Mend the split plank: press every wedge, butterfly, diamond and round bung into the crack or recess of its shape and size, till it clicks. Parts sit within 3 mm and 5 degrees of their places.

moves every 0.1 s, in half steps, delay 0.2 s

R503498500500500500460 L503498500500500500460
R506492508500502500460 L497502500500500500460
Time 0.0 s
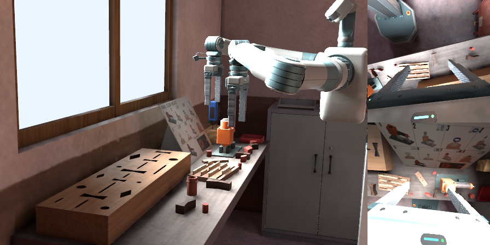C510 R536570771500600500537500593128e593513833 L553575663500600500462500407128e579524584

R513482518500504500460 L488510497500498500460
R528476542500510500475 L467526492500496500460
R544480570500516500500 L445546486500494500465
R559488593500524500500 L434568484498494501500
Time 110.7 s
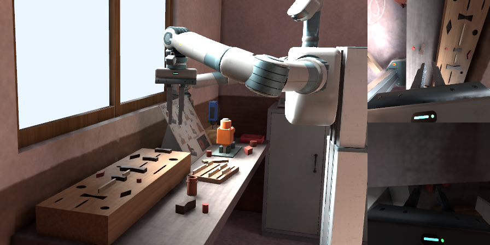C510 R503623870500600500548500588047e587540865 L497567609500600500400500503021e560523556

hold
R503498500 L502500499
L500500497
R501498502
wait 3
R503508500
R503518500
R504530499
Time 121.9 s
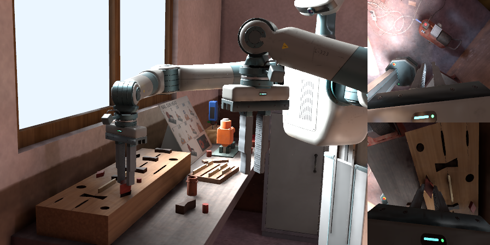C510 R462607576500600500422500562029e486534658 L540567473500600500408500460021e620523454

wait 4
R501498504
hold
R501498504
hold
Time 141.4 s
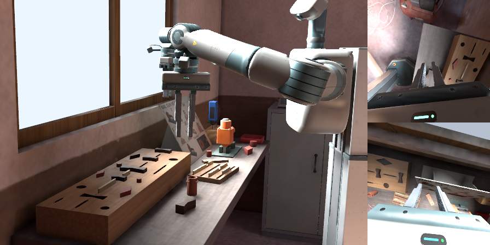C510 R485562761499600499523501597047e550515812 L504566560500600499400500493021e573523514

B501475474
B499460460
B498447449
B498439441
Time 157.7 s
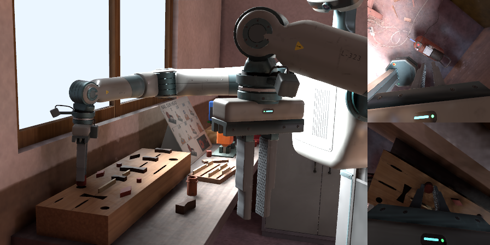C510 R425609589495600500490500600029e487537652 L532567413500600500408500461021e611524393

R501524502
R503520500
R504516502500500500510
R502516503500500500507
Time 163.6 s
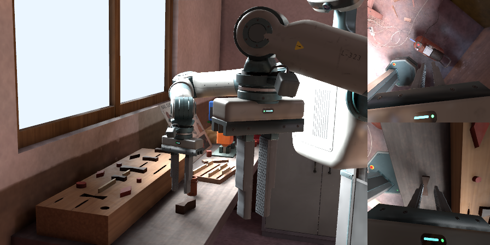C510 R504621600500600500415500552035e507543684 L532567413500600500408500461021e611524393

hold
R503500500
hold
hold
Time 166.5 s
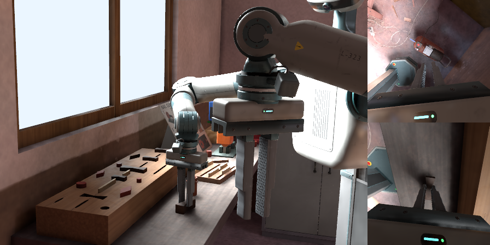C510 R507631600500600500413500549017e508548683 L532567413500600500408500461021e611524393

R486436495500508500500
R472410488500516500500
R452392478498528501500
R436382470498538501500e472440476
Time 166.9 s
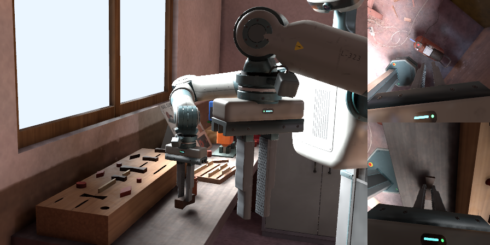C510 R506625599500600500414500551017e507546683 L532567413500600500408500461021e611524393

R426386463498544501500
R419396460498548501500
R416426457498548501500
R415454458497550502500
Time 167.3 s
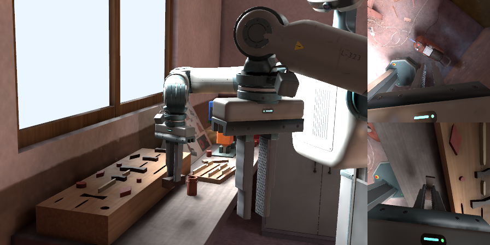C510 R495607594500600499426500567017e504537680 L532567413500600500408500461021e611524393

R415480458498550504500
R413490459498550504500
R413496459498550504500
R413498459498550504500e467498442
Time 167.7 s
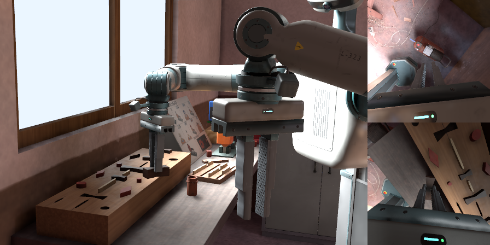C510 R481600588499600499447500585017e498534673 L532567413500600500408500461021e611524393

R415500458498550504500
R415498458501550504500
R413498459501550504500
R413498459501550504500
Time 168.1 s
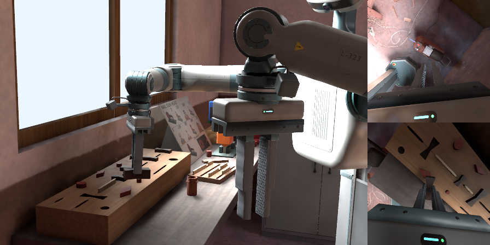C510 R467600581497600499473500596017e493534665 L532567413500600500408500461021e611524393

R413498459499550506500
R416498460498550504500
R417502462499548506500
R421510464501546504500
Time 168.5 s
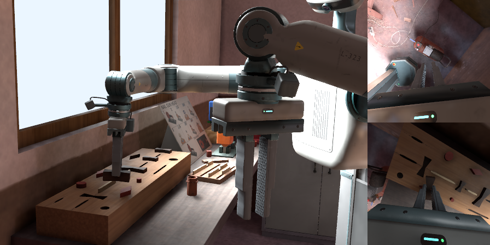C510 R453600574496600500500500600017e488534655 L532567413500600500408500461021e611524393

R437526472501536504500
R455538479500526503500
R475540489500516503500
R489534495
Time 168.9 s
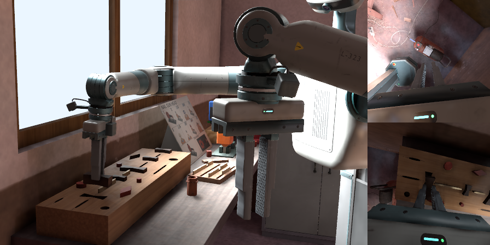C510 R441602569494600502524499597017e484535644 L532567413500600500408500461021e611524393

hold
hold
R501502502
hold
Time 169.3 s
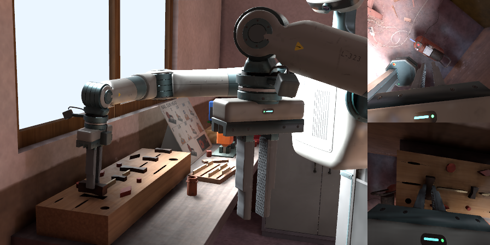C510 R439608568494600502529500596017e484538641 L532567413500600500408500461021e611524393

hold
hold
R504504502
R504510502
R507514502
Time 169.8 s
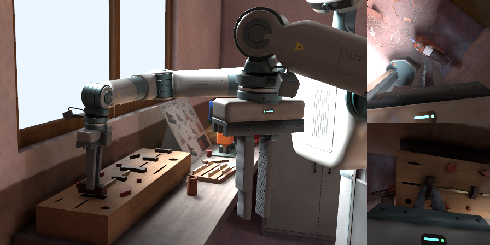C510 R438608568493600502529500596017e484538641 L532567413500600500408500461021e611524393

R508514501499500498500
R504512502497500492500
R501510502496500488500
R500516503496500488500
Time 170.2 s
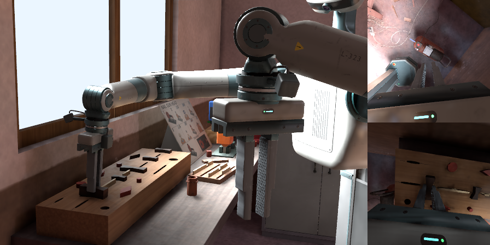C510 R439610567494600502529500596017e484539641 L532567413500600500408500461021e611524393

R501518502
R501522502
R501524502
R501528502
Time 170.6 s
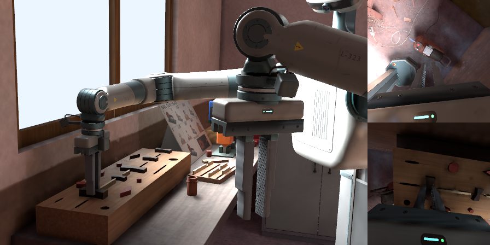C510 R439613568500600500529500596017e484541641 L532567413500600500408500461021e611524393

R501528502
R503532500
hold
R503516500
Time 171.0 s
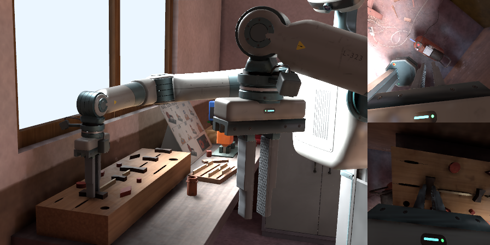C510 R439614568499600500529500596017e484542640 L532567413499600500408499461021e611524393

R503498500
R503494500
R503492500
hold
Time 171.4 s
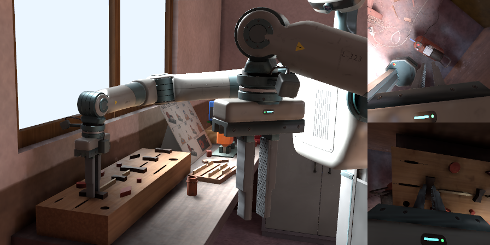C510 R439614568499600500529500596017e484542640 L532567413500600500408500461021e611524393

hold
hold
hold
R503498500500500500500
hold
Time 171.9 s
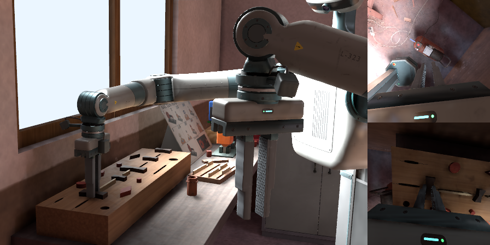C510 R439614568499600500529500596017e484542641 L532567413500600500408500461021e611524393

hold
hold
R501498502
hold
hold
hold
R501498502500500500510
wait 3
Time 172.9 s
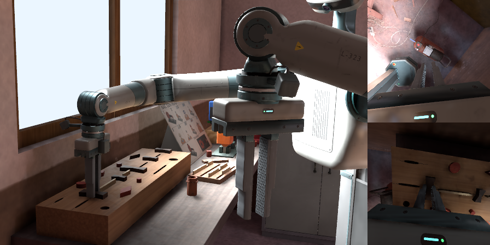C510 R439614568499600500529500596019e484542641 L532567413500600500408500461021e611524393

R502496503
R504482502499500498500
R504464502
R509438508
R517418520499500498527
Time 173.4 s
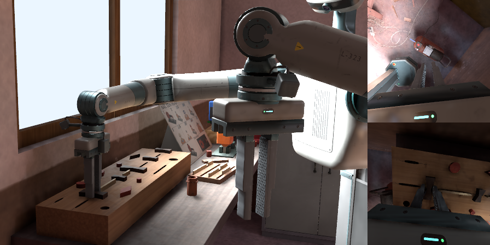C510 R439614568499600500529500596027e484541640 L532567413500600500408500461021e611524393

R532408541
R549412563500502500500
R565434581500504500500
R577460595500506500500
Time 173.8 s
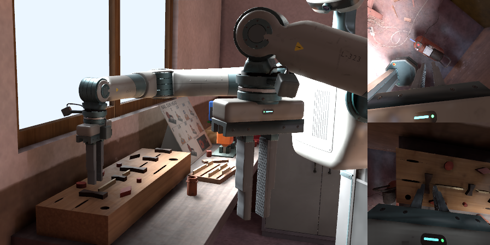C510 R441603570500600500529500596027e484536644 L532567413500600500408500461021e611524393

R582480601500506497500
R585492602500506497500
R580498595
R571500587500504497500
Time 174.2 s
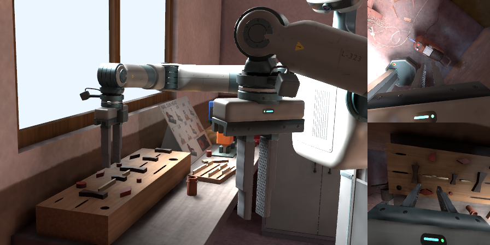C510 R452594583499600500531501595054e490533660 L532567413500600500408500461021e611524393

R556500566
R538500544502504499500
R522500523500502500500
hold
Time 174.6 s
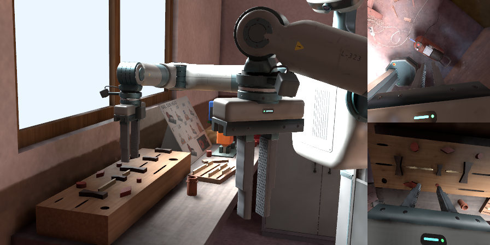C510 R463594597500600500534501594054e499533675 L532567413500600500408500461021e611524393

hold
hold
R501498502
B500498497
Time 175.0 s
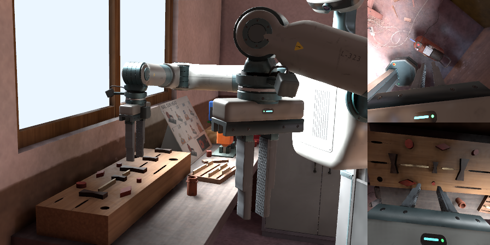C510 R466594600500600500535501594054e501533678 L532567413500600500408500461021e611524393

B501495489
B501489478
B502483467
B502477457
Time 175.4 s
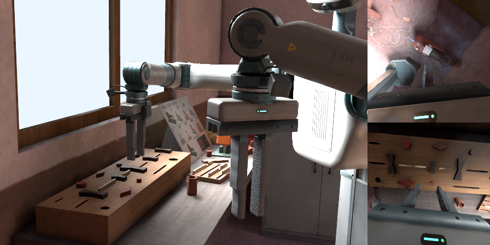C510 R466594604500600500536500593054e502533680 L529567415499600500407500463021e609524394

B502473447
B502469439
B502465432
B502462426
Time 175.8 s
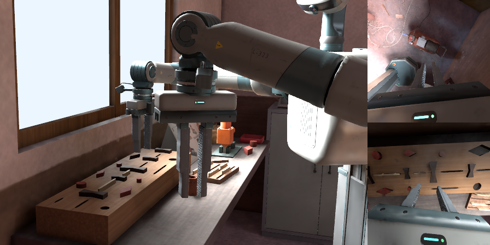C510 R470594634500600500549500587054e514533702 L506567439500600500403500476021e585524405

B502460421
B502460419
B502459419
R504498499500500500500 B502459419
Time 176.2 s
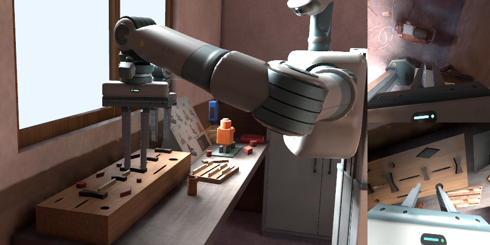C510 R484594681500600500567500575054e541533736 L477567483500600500400500498021e548524431

B502460421
R503498500 B502462425
B502465431
B502469438
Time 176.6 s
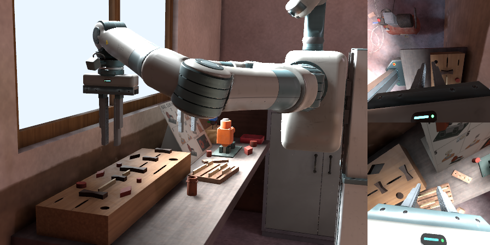C510 R511594726500600500582500557054e579533766 L457567535500600500402500521021e514524468

B502473446
B502478456
B502483466
B502488476
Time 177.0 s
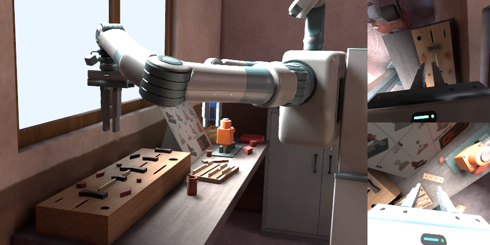C510 R537594755500600500591501542054e614533784 L451567577500600500408500538021e494524502

B501494487
hold
hold
hold
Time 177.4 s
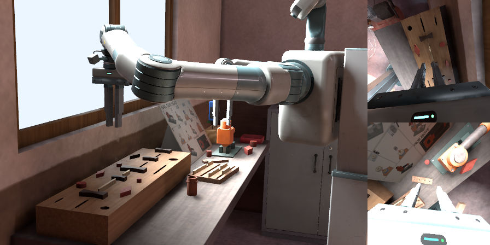C510 R547594764499600499593501536054e628533789 L451567591500600500410500544021e488524517

hold
hold
hold
hold
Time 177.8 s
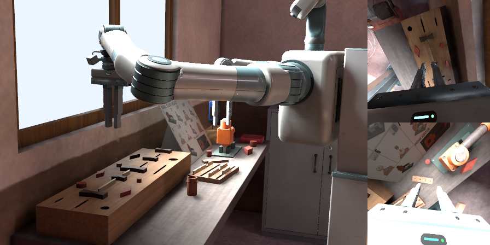C510 R546594763500600500593500536054e628533788 L450567590500600500410500543021e488524517

hold
R510484510
R517468527
R534448557
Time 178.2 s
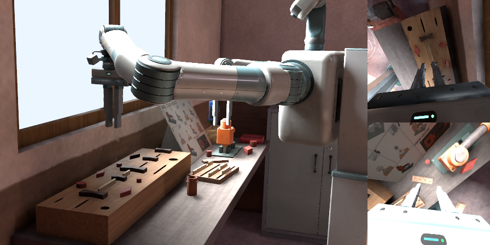C510 R547594763500600500593500536054e628533789 L450567590500600500410500543021e488524517

R550438582500502500500
R564448604
R574466617
R575484623500502500500
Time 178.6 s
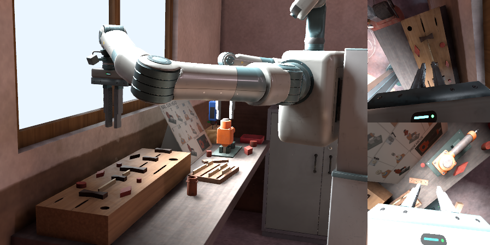C510 R552586772500600500593500536054e633531789 L450567590500600500410500543021e488524517

R578496626502504499500
R578508626
R578522626e561502495
R576542620502502499500e552506494
